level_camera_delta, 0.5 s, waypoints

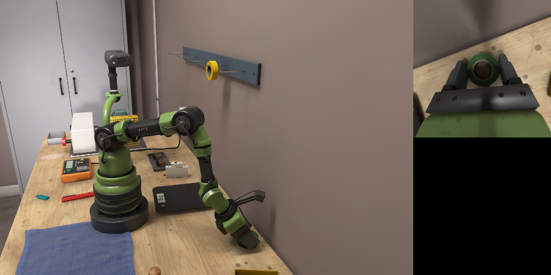R 126 554 731, 62 78 11, 17 0 -99, 62. Camera 579, 0 34 94, 100 -1 0

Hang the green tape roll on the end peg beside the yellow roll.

R498494501500499498494
